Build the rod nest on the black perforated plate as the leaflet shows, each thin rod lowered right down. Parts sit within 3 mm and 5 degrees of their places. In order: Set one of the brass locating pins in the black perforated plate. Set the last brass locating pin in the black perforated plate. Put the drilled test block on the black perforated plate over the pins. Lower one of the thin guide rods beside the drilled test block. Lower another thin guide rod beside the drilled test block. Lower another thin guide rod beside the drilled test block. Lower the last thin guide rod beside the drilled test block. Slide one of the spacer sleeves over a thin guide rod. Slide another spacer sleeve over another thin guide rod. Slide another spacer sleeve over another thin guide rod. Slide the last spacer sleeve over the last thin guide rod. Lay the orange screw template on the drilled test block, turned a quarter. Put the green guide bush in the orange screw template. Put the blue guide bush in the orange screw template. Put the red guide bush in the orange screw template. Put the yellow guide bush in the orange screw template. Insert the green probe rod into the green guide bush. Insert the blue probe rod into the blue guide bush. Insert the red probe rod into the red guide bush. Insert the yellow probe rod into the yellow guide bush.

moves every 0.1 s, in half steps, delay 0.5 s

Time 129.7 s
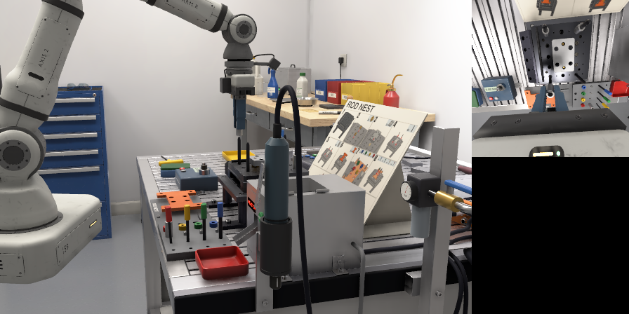C512 R501544547500600501524501403015e417455519

R500544500
R500546500
R500544500
R500542500
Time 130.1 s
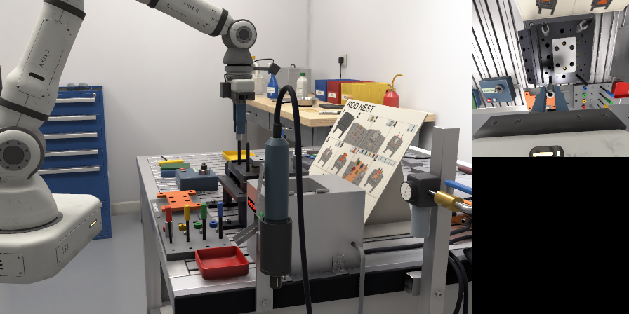C512 R501546547500600501524501403015e418455520

R500528500
R498516500
hold
hold
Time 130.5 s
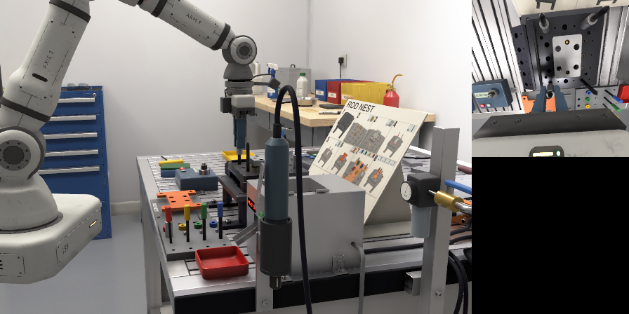C512 R501557547500600501524501403015e421457521

hold
R500502500500500500510
R500502500500500500506
hold
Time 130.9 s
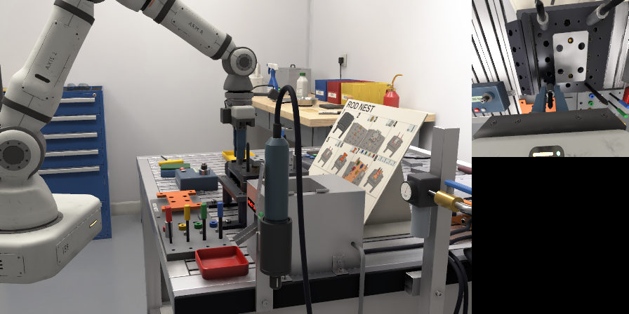C512 R501562547501600501524501403015e423458521

hold
R500494500
R500470500
R500442498
R497418497
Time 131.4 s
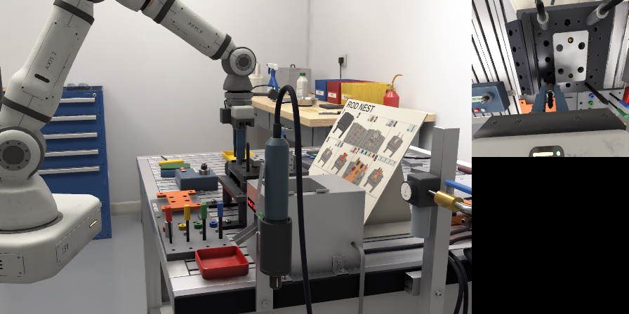C512 R500562547501600501524501403020e423458522

R494406491
R476424467
R459454438
R447488420
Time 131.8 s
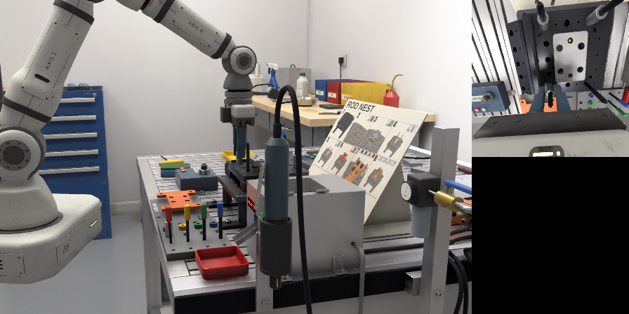C512 R501560547500600501524501403021e422458521

R444516416
R446536418
R447544420
R447548422
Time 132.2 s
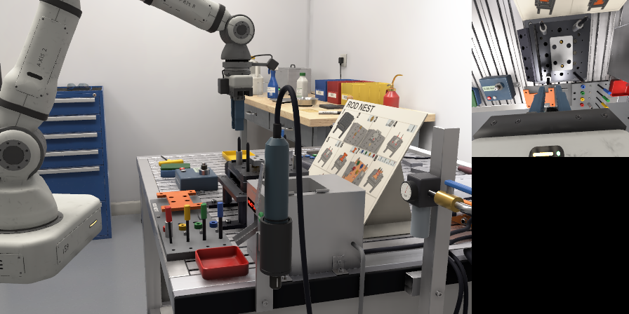C512 R498542544501600501524501403021e414454518

R449552423
R452556425
R452562427
R453564431
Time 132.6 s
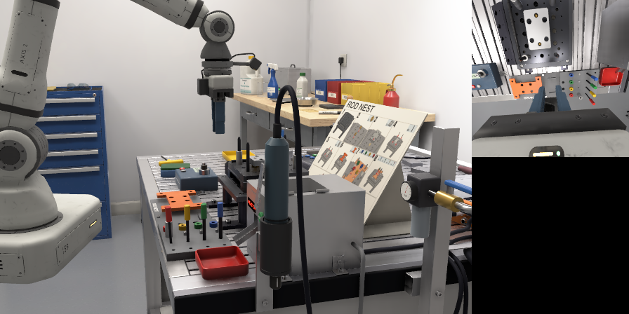C512 R487544526501600501524501403021e402450511

R456568434
R459572440
R465572446
R475562463
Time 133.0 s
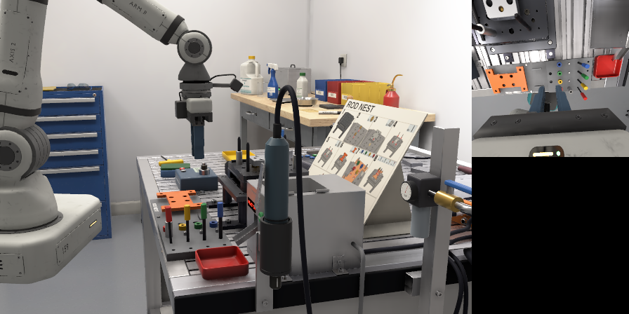C512 R476556510501600501524501403021e396449508

R487548480
R494526493
hold
hold
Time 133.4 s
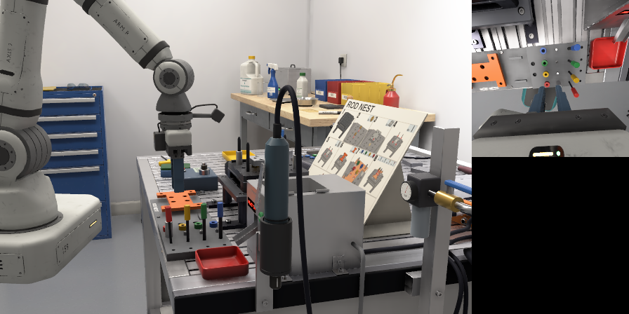C512 R466570495501600501524501403021e398449505

hold
R500510500
R500522500
R500528500
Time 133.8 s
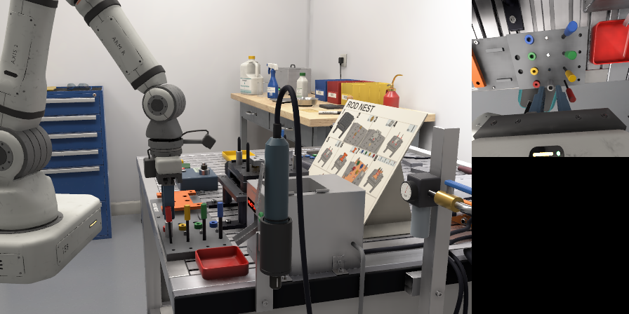C512 R463581490501600501524501403021e405451503

R500526500
R500518500
R500510500
hold
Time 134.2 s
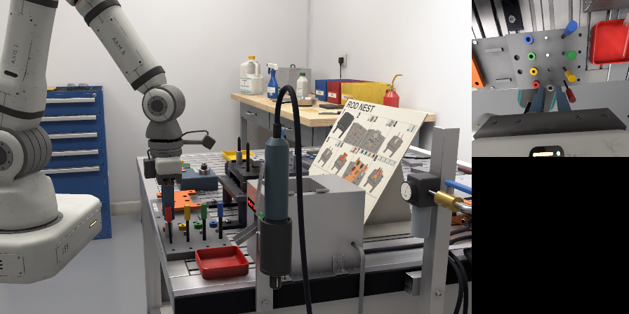C512 R463581490501600500524500403021e405451502

hold
R500498500500500500479
hold
hold
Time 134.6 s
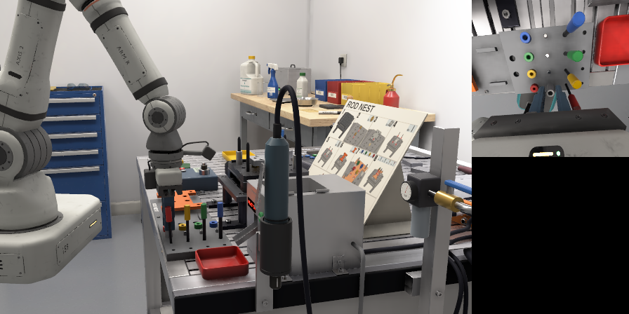C512 R463587490501600500524500403021e410452501

hold
hold
R500500500
R500496500
R502472501
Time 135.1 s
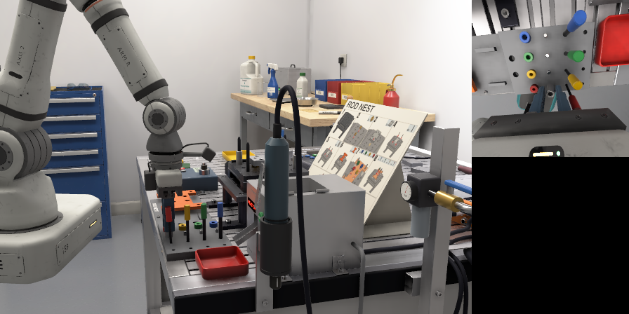C512 R463587490501600500524500403021e410452501

R508444506
R521424520
R536416533
R549418544
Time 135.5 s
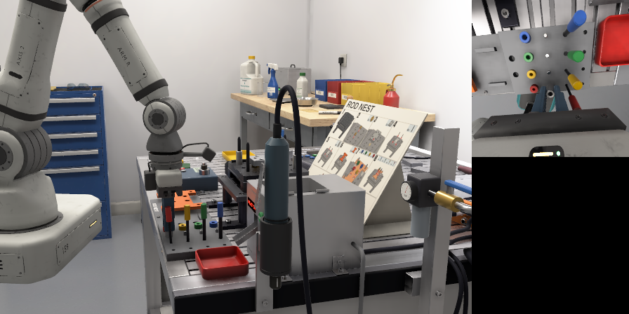C512 R463587490501600500524500403015e410452501

R554422549
R559428552
R562432554
R562436555
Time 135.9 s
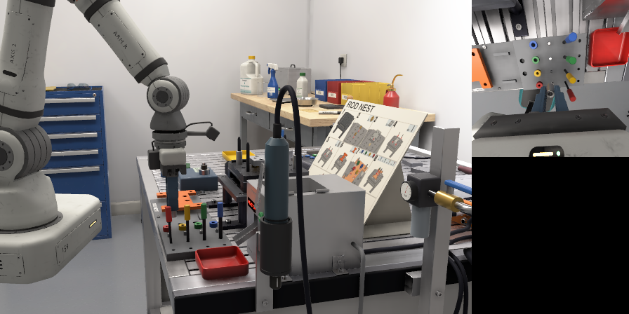C512 R466575493501600500524500403015e403450504

R564438557
R567442558
R569448560
R569458560
